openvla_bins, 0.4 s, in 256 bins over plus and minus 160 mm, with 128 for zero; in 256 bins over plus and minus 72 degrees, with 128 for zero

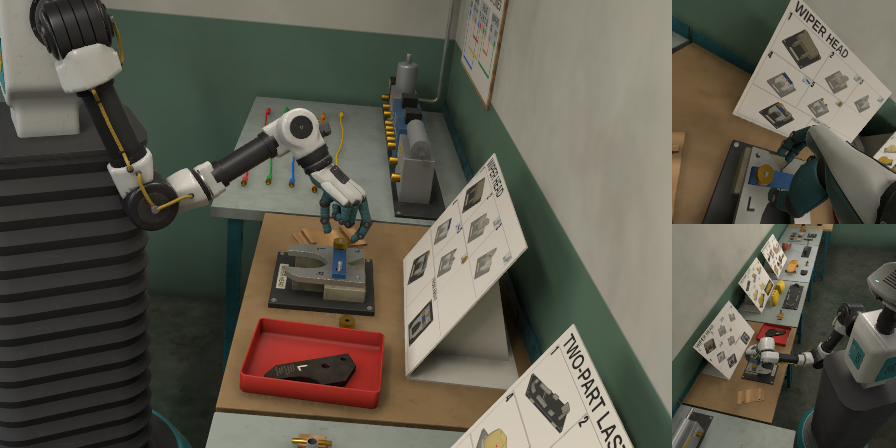R 13 13 1525, -9 90 42, 94 22 -28, 45, tips 14 16 124, 25 76 125, 6 75 125, -10 40 62, -21 40 55. Base. Camera 764, 9 -90 -42

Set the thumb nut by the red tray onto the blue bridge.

132 144 90 132 80 105 111 129 129 128 128 128 128 128 128 128 128 128 129 128 128 130 128 128 128
